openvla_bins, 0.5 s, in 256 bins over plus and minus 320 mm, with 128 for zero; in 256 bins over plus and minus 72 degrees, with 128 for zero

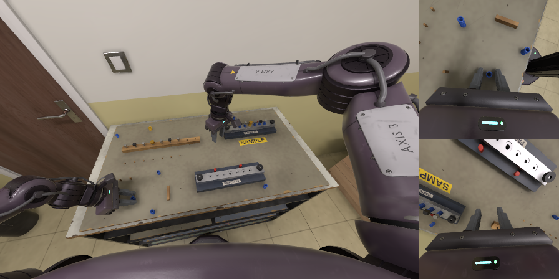R 38 -13 634, 0 65 76, -71 54 -45, 36. L -316 239 570, 45 40 80, 42 69 -58, 28. Base. Head -2 50. Camera 624, 0 -64 -77

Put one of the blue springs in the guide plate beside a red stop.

128 128 128 128 128 128 66 128 128 128 128 128 128 0 128 128 128 128 128
